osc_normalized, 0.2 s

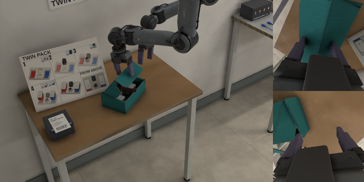R 352 46 141, 1 24 -97, -6 -97 -24, 94. L 363 248 177, -17 0 -99, 99 -1 -17, 69. Base. Camera -421 1493 1203, 40 -68 -62, -88 -47 -5

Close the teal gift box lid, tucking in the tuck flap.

[0.000, 0.000, 0.000, 0.000, 0.000, 0.000, -1.00, 0.035, -0.003, -0.061, 0.001, -0.038, 0.001, -0.28, 0.000, 0.000, 0.000]
